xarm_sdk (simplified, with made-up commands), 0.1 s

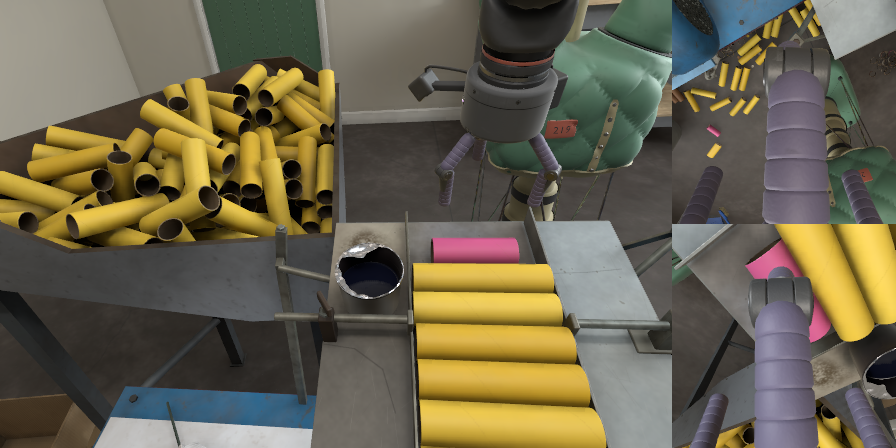R 635 -311 1069, -14 -3 -99, 99 -1 -14, 102. L 610 -24 1209, 0 0 -100, 0 -100 0, 102. Camera 1068 -424 1354, -78 -13 -61, -10 99 -9
right.set_servo_cartesian([635.0, -311.1, 1069.4, -172.1, 1.5, 89.8])
right.set_gripper_position(850)
left.set_servo_cartesian([610.3, -23.7, 1208.9, -179.9, 0.1, 0.0])
left.set_gripper_position(850)

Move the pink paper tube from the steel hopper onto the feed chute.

finish()
